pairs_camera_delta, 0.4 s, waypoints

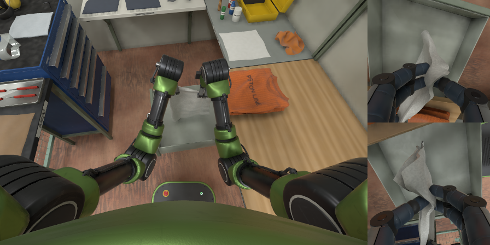R 83 -141 765, -9 40 91, -3 91 -41, 0, tips 0 -6 142, 12 9 146, -12 9 145. L -48 -153 772, 7 39 92, -29 -87 39, 0, tips 0 6 142, 12 -7 144, -12 -8 145. Base. Head 0 64. Camera 1592, 0 -44 -90

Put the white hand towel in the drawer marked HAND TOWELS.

R: position x=+18 y=+154 z=+38 rotation rx=-0.1 ry=+0.0 rz=+0.1 thumb thumb_x=+0 thumb_y=+12 thumb_z=-6 index index_x=+0 index_y=-11 index_z=-5 middle middle_x=+0 middle_y=-11 middle_z=-5 | L: position x=+18 y=+161 z=+35 rotation rx=+0.1 ry=-0.2 rz=-0.1 thumb thumb_x=+0 thumb_y=-10 thumb_z=-5 index index_x=+0 index_y=+8 index_z=-3 middle middle_x=+0 middle_y=+10 middle_z=-4 | base forward=+0 left=+0 turn_left=+0.0
